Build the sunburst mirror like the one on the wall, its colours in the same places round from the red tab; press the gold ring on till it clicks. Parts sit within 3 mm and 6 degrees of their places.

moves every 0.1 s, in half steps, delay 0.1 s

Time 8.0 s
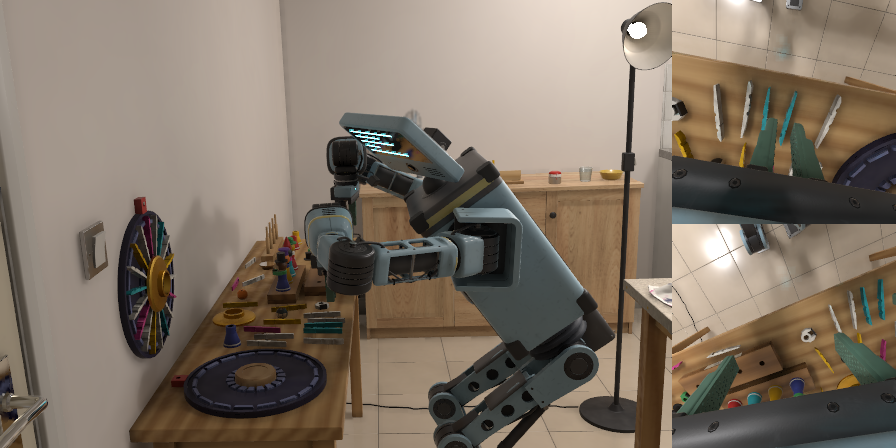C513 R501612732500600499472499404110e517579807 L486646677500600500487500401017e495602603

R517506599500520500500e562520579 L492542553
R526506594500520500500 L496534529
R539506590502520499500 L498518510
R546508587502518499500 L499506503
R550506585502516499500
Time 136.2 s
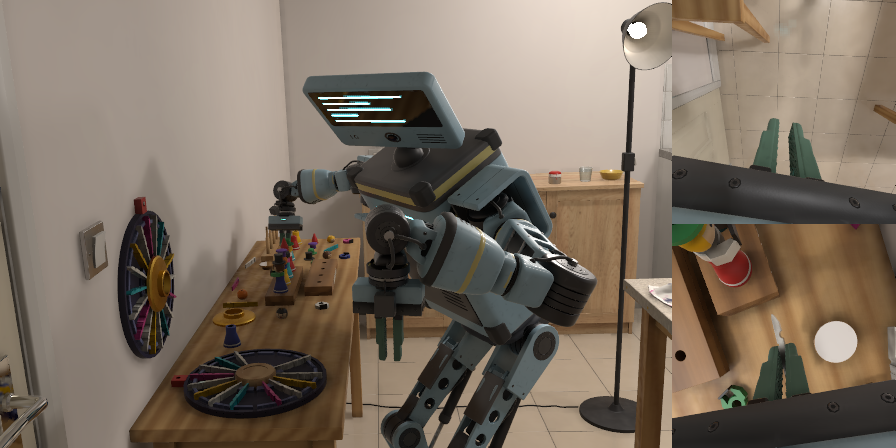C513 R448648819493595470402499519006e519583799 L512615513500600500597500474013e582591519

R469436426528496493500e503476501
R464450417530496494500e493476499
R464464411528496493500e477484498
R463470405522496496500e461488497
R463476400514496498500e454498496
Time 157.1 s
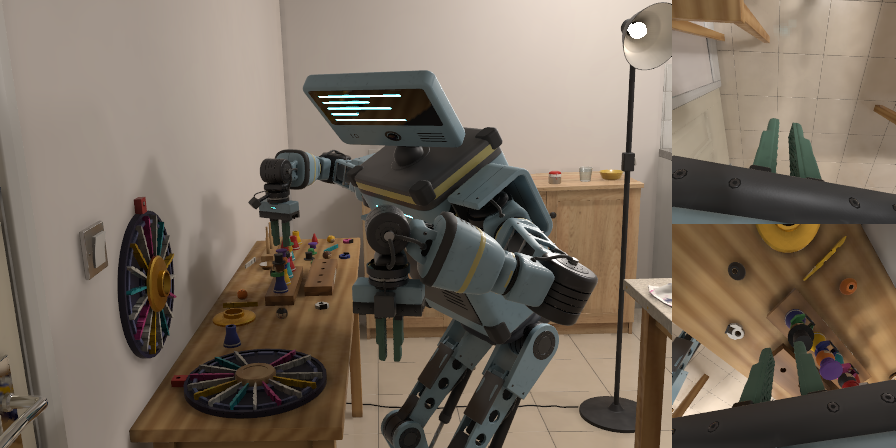C513 R453621738500600503417498556024e502577797 L512615513500600500597500474013e583591519

R516488608
R516490608503500501500
R516490608504498500500e583478502
R519490609
R521492608
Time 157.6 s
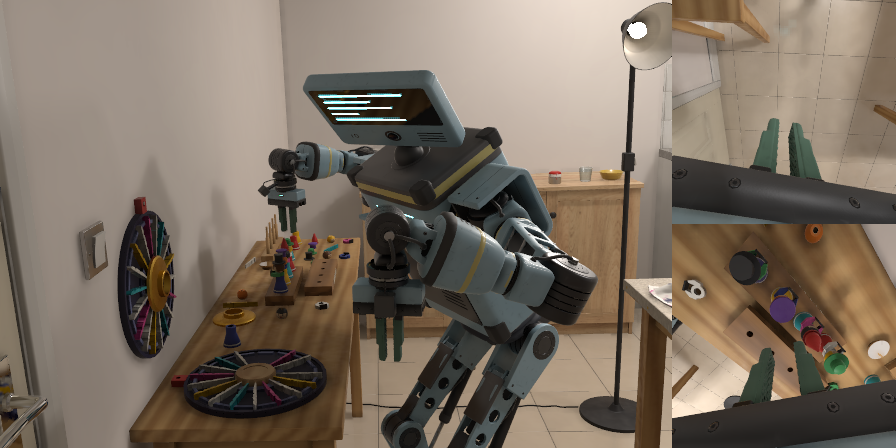C513 R457618768501600505417498555024e527574799 L512615513500600500597500474013e582591519

R523496607
R524498606503500501500e550502494
R524500606e541506493
R527502607e532502493
R529504606502498499500e526500494
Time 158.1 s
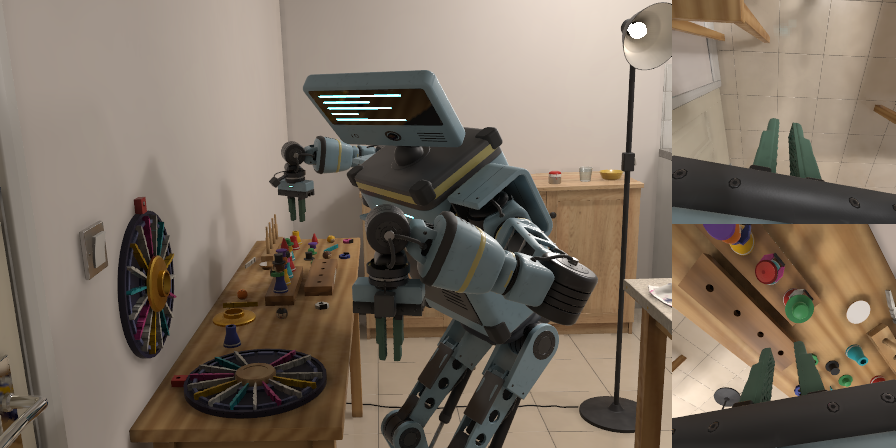C513 R463617794500600506417497555024e539574798 L512615513500600500597500474013e583591519

R531506605e524502495
R530510603503500501500e518504496
R533514604504500500500e512502497
R534516603e502502499
R535520601e500506500
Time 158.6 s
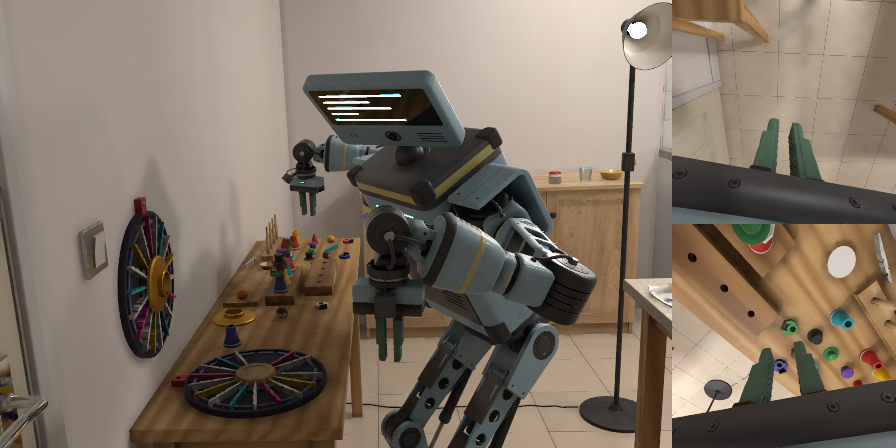C513 R473620826501600507416496555024e544574797 L512615513500600500597500474013e582591519

R534528599504500500500e495508503
R532536598509498500500e491512504
R531546596511498499500e485516505
R527558589513500500500e486518502
R524568582513500500500e480526505
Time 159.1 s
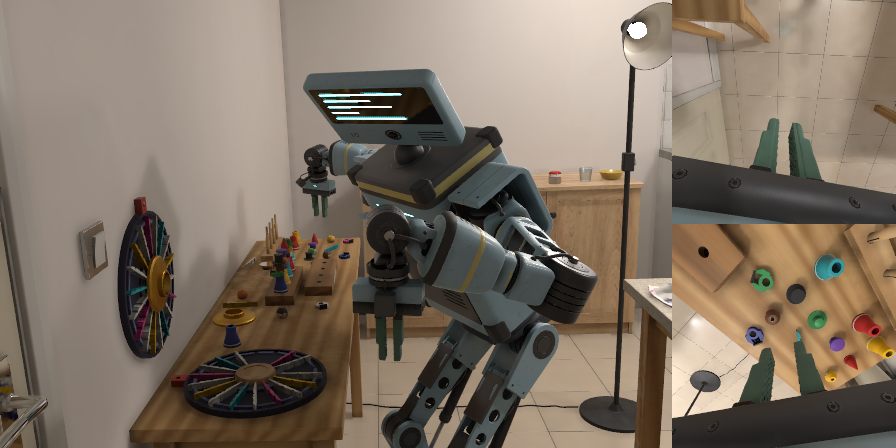C513 R482630852501599513416494554024e541578798 L512615513500600500597500474013e583591519

R516578570511498499500e477536502
R511590559507498501500e470542503
R505584542504500500500e470540501
R501564524
R496540511
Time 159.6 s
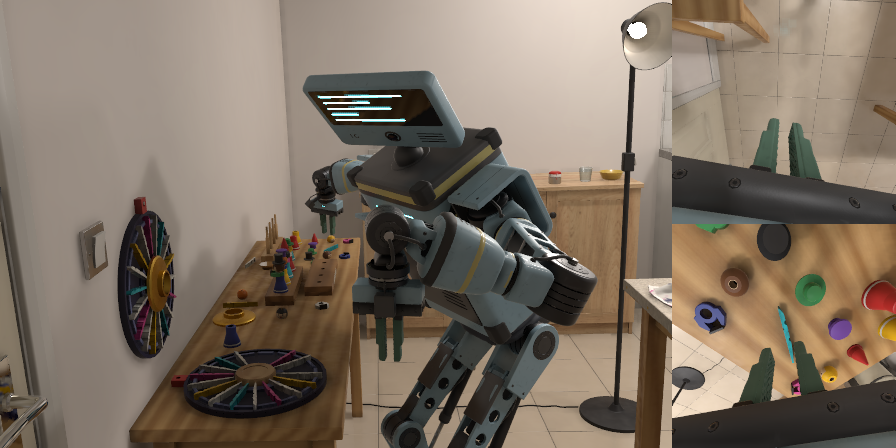C513 R486651868501598519416491553024e533588799 L512615513500600500597500474013e583591519

R497516504
hold
hold
R499518503501500502500
R499536507
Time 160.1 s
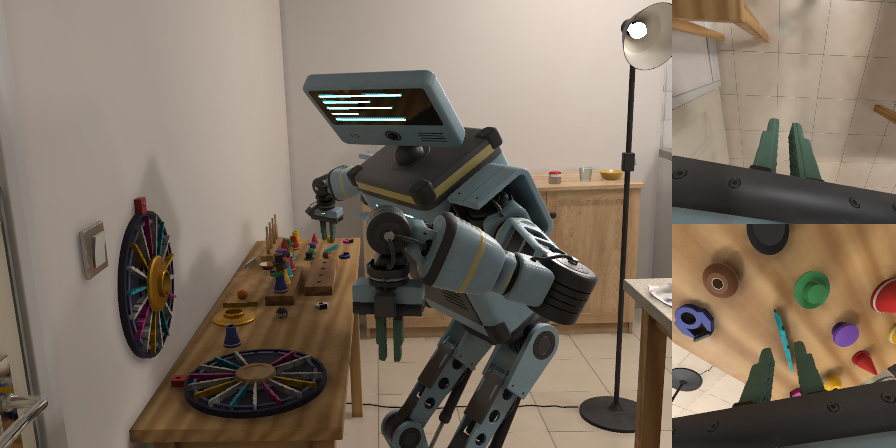C513 R486655869501598520416490553024e532589799 L512615513500600500597500474013e583591519

R500542509
R500536509
R501526506
R499516503
hold
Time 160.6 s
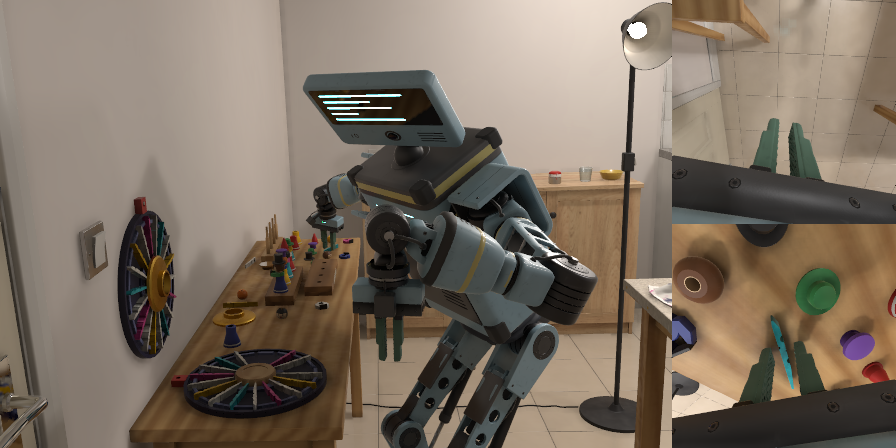C513 R486664871500598520416490553024e528593798 L512615513500600500597500474013e583591519

R500502500
R500500500503500501476
hold
R500500500500500500500
hold
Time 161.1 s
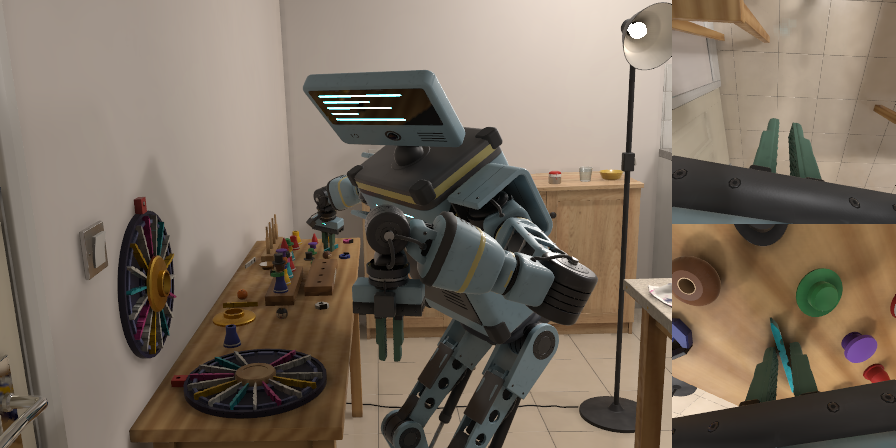C513 R486665871500598521416489553006e529593798 L512615513500600500597500474013e583591519

R500496500
R501480497
R499458494500498500500e520486499
R495430485497492499500
R490410474496488500500
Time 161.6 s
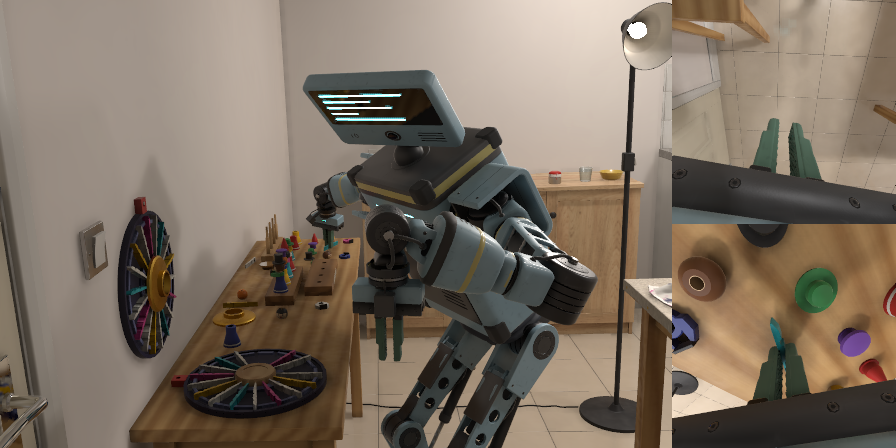C513 R486658870500598520415489552006e532590799 L512615513500600500597500474013e583590519

R480406459490486498500
R471410445484486499500
R462422434481484498500e498472501
R458432427479482499500
R452440419481480498500
